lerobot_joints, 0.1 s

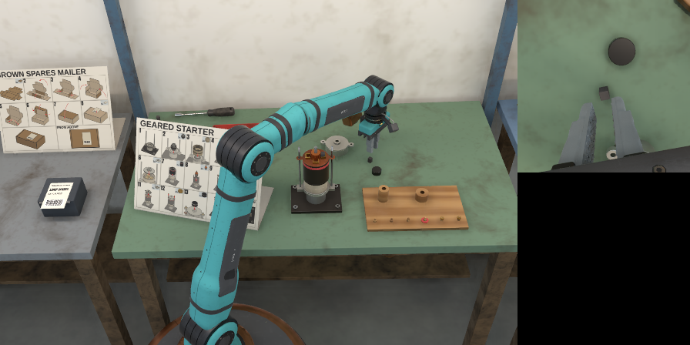R joints 66 16 89 0 75 -94, 372 -687 71, 0 0 -100, -47 88 0, 18. Base. Camera -961 81 1391, 71 -20 -68, -33 -94 -7
{"j1.pos": 65.6, "j2.pos": 16.3, "j3.pos": 89.0, "j4.pos": 0.0, "j5.pos": 74.5, "j6.pos": -93.9, "grip.pos": 16, "forward.pos": 0.0, "left.pos": 0.0, "turn_left.pos": 0.0}

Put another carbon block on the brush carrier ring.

{"j1.pos": 65.6, "j2.pos": 16.3, "j3.pos": 88.9, "j4.pos": 0.0, "j5.pos": 74.6, "j6.pos": -93.9, "grip.pos": 23, "forward.pos": 0.1, "left.pos": 0.1, "turn_left.pos": 0.0}
